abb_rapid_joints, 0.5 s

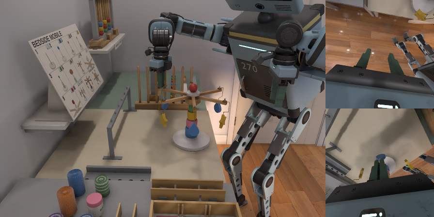R joints 133 35 -104 93 -77 85 -58, 542 -184 247, 1 0 -100, -92 -40 0, 3. L joints 123 63 -74 119 -76 107 -162, 413 301 316, 0 0 -100, -65 -76 1, 50. Torso joints 407. Base. Camera 1137 737 653, -49 -75 -43, -83 55 -1
T_ROB_R: MoveAbsJ [132.8,35.1,-103.5,92.7,-77.4,85.5,-57.9], vmax, fine, tool0;
T_ROB_R: g_MoveTo 3.0;
T_ROB_L: MoveAbsJ [123.1,63.0,-74.3,119.2,-76.1,107.1,-162.1], vmax, fine, tool0;
T_ROB_L: g_MoveTo 50.1;
Set_torso [407.0];
Set_base [0.0,0.0,0.0];

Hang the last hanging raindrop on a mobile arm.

T_ROB_R: MoveAbsJ [131.7,35.3,-103.9,93.1,-78.3,84.4,-57.6], vmax, fine, tool0;
T_ROB_R: g_MoveTo 0.0;
